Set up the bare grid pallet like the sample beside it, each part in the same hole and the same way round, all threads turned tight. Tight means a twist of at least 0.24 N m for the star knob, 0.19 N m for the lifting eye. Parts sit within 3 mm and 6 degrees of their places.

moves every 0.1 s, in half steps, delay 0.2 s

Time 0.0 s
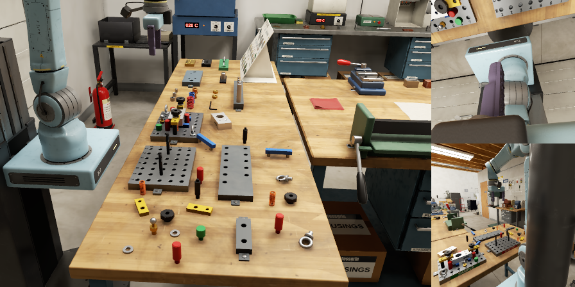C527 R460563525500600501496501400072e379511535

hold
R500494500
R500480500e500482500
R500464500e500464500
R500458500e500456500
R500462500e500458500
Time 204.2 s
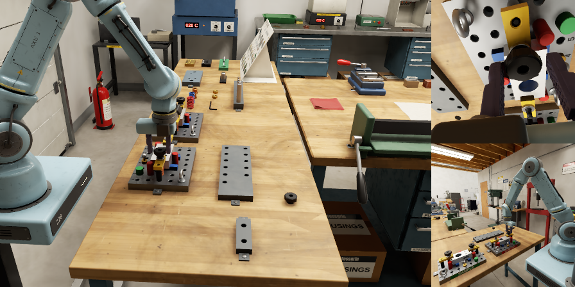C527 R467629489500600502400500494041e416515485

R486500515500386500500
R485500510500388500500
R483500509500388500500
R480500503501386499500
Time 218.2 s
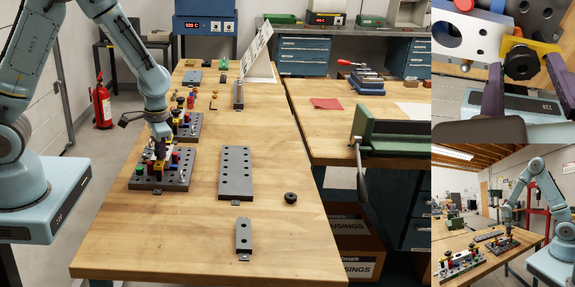C527 R460629493500600501549501413041e417513471

R491500483501386499500
R495500482501388499500
R499500480500386497500
R504500481499388499500
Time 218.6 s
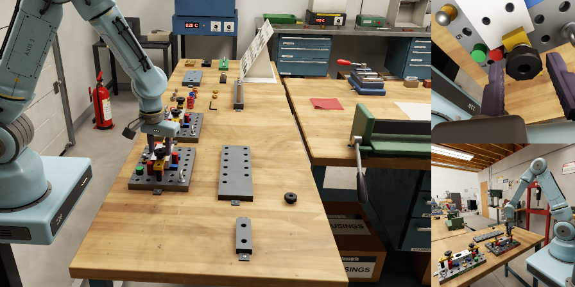C527 R458629489500600501598500479041e418512463

R506500481500386500500
R509502484500388500500
R515502490501386499500
R515500495501394499500
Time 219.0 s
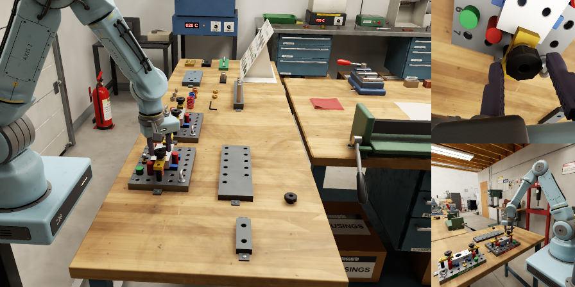C527 R459629485500600501580499559041e420513455

R511500497500434500500
R504500498500478500500
hold
hold
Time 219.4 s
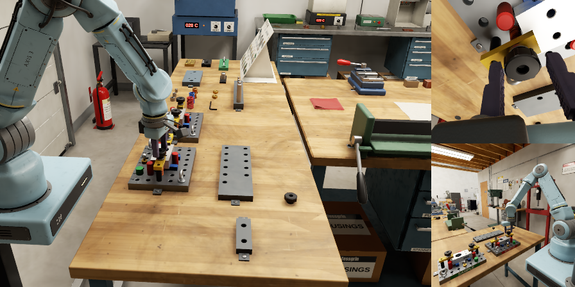C527 R461629484500600501532499595041e423516447

R499500501500506500460
R497500503500518500500
R493500504500554500500
R489500506499588501500
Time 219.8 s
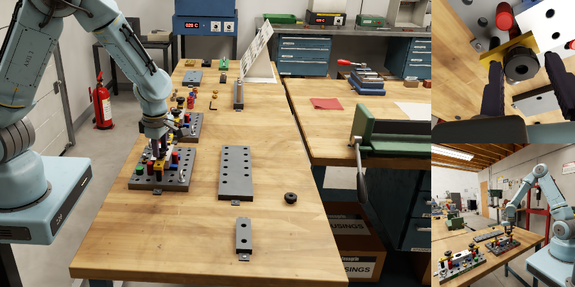C527 R461629484500600502534499594036e423516447

R489500509499606501500
R492500512499608501500
R493500513500610503500
R496500513500608503500
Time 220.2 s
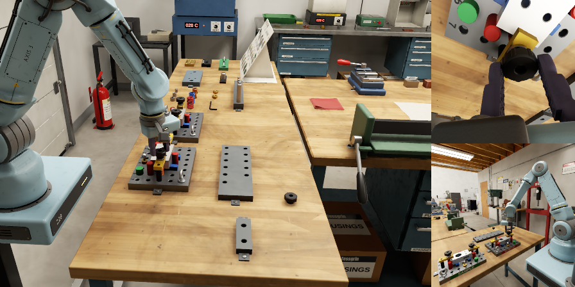C527 R459629487500600501589499545033e420513455

R500500514499608501500
R503500514499610501500
R506500514500612503500
R507500512501610501500
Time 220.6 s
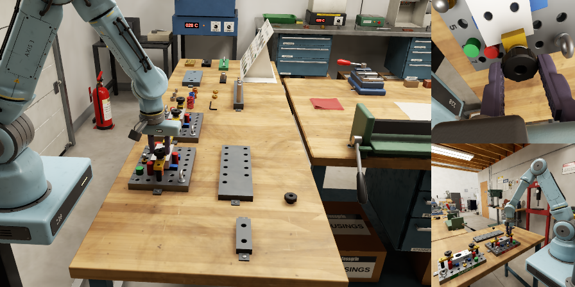C527 R459629490501600501597500477033e418512461

R510500510501608501500
R513500507501610501500
R513500504500608503500
R516500501501606501500
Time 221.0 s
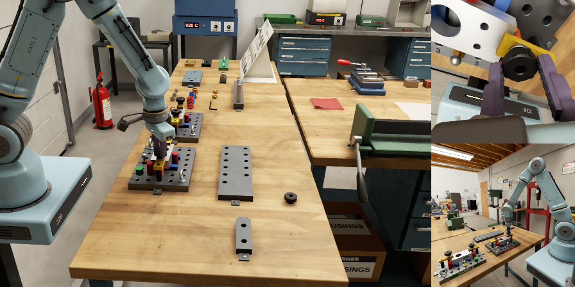C527 R461629492501600501548500412033e417512469

R516500498501608501500
R514500494501608501500
R514500491501610501500
R512500490501610501500
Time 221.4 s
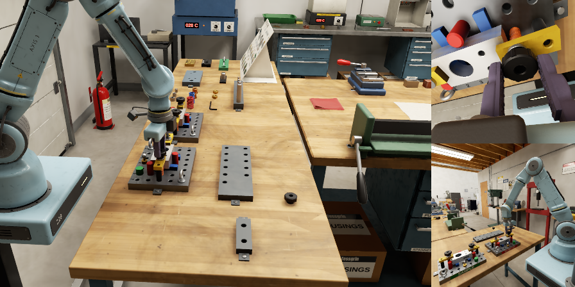C527 R464629493500600501470501404033e417513476

R509500487501610501500
R507500484500606500500
R504500484500608500500
R501500482500610500500
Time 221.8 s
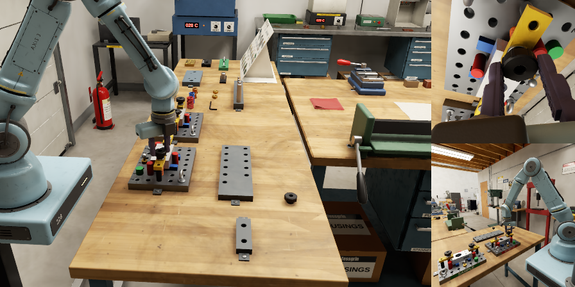C527 R466629490500600501406501465033e416515482

R497500483500602500500
R495500487501592501500
R494500489501582501500
R494500492500570500500
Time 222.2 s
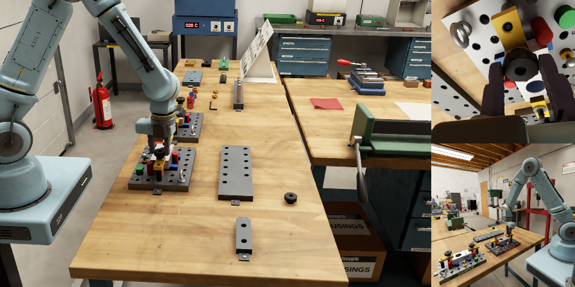C527 R467629487500600501405500530034e415515487

R494500495500558500500
R496500496499546501500
R497500497500526500500
R500500500500510500500
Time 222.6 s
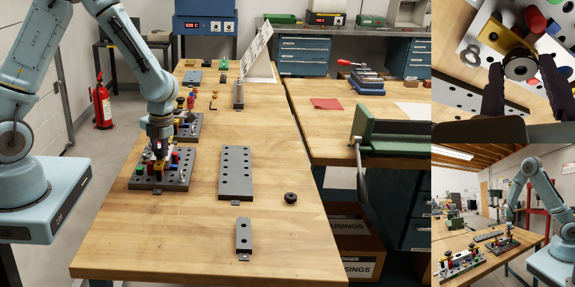C527 R465629485500600501430499571033e413516491

hold
hold
R499500499500522500500
R496500496500542500500
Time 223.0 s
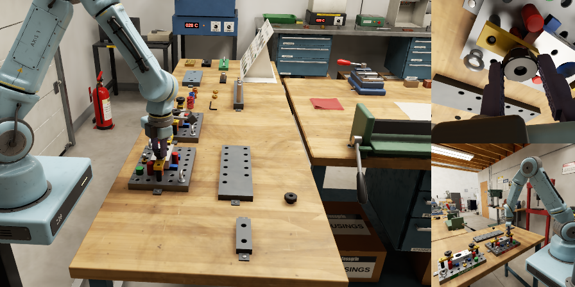C527 R465629485500600501435499576033e413516492

R496500496500544500500
R496500496500536500500
R499500499500522500500
hold
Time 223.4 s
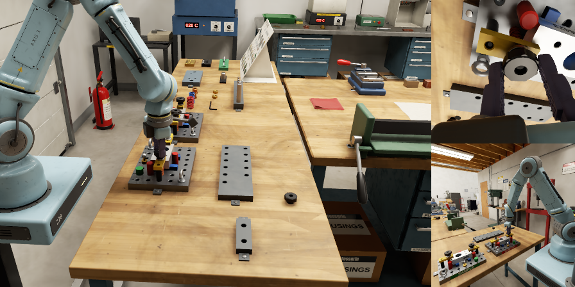C527 R464629485500600501456499590033e412517494

hold
R501500499500502500510
hold
hold
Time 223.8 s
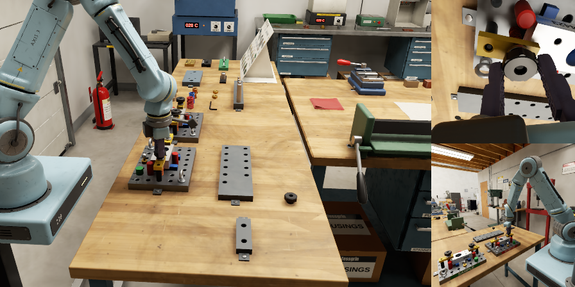C527 R464629485500600501461499592033e412517495

hold
hold
R499498499
R499494499500498500500
R501480499500490500500
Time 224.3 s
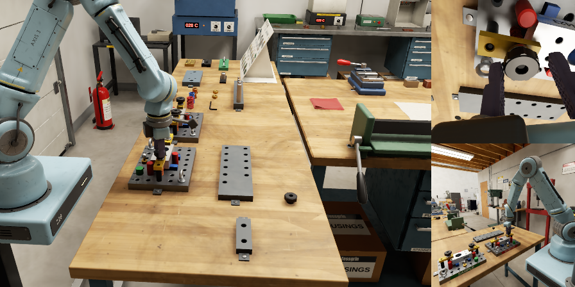C527 R464629484500600501462499593043e412517495

R504466498500480500500
R510468498500460500500
R520476497499442501500
R535486495499432501500
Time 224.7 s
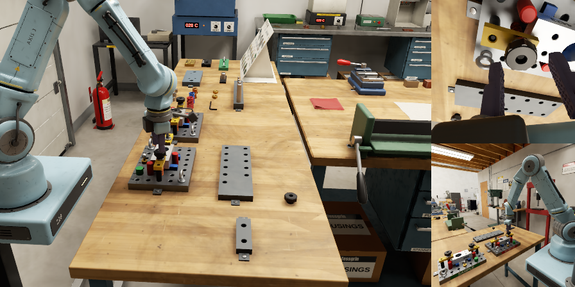C527 R465624484500600501452499588043e409515493

R546490491500430500500
R558494488500430500500
R566498488500432500500
R575504488500430500500
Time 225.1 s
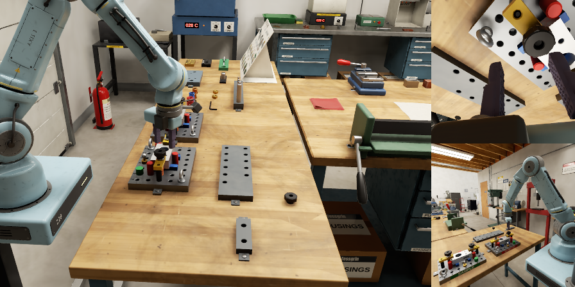C527 R473621483499600501415499553043e413515488

R582508486500430500500
R589512484500430500500
R594514484500430500500
R597518484499430499500
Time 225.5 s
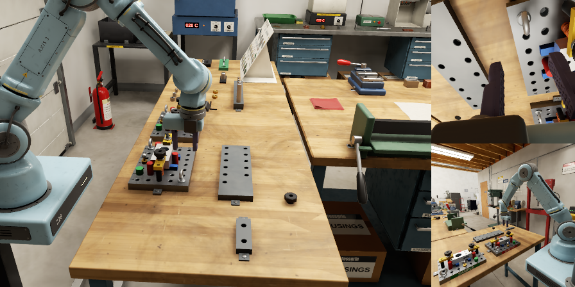C527 R489622480499600500400499504043e424520484

R598520483499430499500
R598522483500430500500
R598524483500430500500
R597526484500430500500
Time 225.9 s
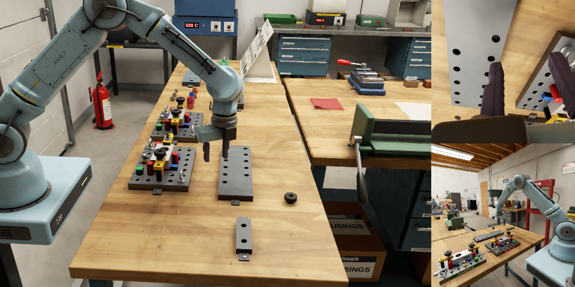C527 R510626476499600499412499453043e440530478

R593528486501430499500
R586530484501430499500
R582530486501430499500
R575530490500430500500
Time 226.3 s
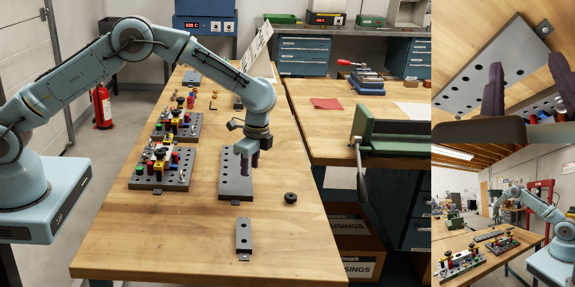C527 R531631473500600500447500415043e455545471

R566532491500430500500
R555532491501430499500
R544532494501430499500
R532530497500430500500
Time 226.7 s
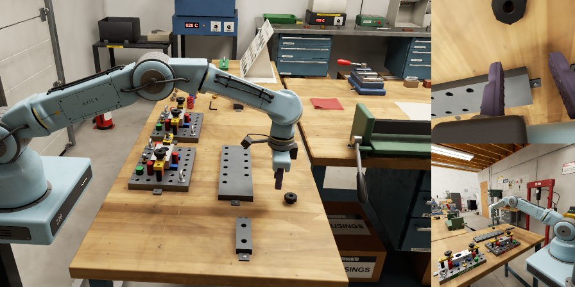C527 R546638470499600500497500400043e466566465

R520528499500434500500
R510518498501458499500
R503506500501486499500
R501500501
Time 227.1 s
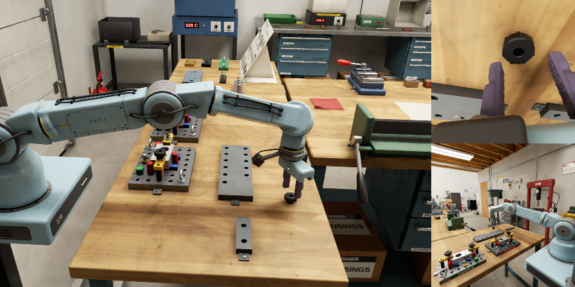C527 R552644469500600501544501410043e471583463

hold
R500500500
R500508503499500499500
R500516506
